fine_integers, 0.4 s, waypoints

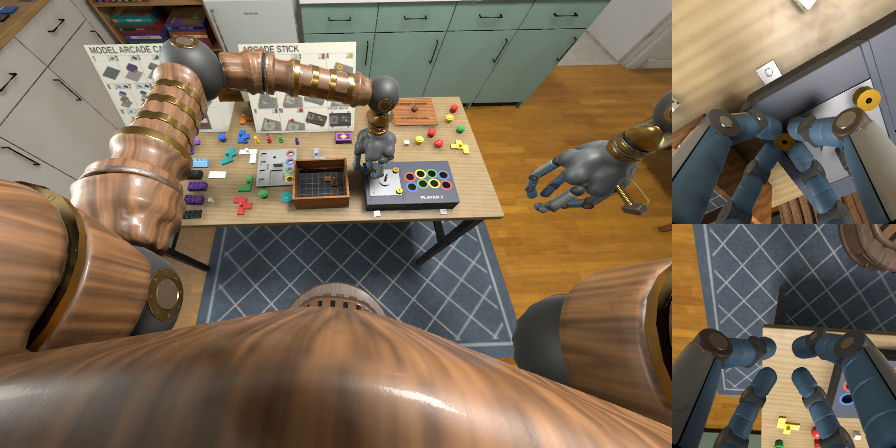R 448 -524 999, 0 0 -100, 55 84 0, 30, tips 0 -25 178, 25 0 179, 0 25 179, -24 0 178. L 599 -70 867, -2 -4 -100, 40 -92 3, 16, tips 0 19 176, 18 1 176, 0 -17 176, -18 0 176. Base. Camera 76 1 1523, 41 5 -91, 11 -99 0
44772,-52385,99894,8960,30072,25,3037,0,-2474,17846,2498,-15,17853,26,2523,17895,-2447,-18,17822,59904,-6956,86732,30412,6299,-469,1591,0,1883,17631,1769,131,17555,-26,-1668,17567,-1815,39,17606,0,0,0

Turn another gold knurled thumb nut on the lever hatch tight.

44799,-52380,99886,8961,30074,23,3030,0,-2483,17846,2509,-14,17850,36,2526,17884,-2442,24,17813,60136,-6892,86720,30283,6928,-555,1797,0,1983,17631,1869,131,17555,-26,-1768,17567,-1915,39,17606,-5,-20,2
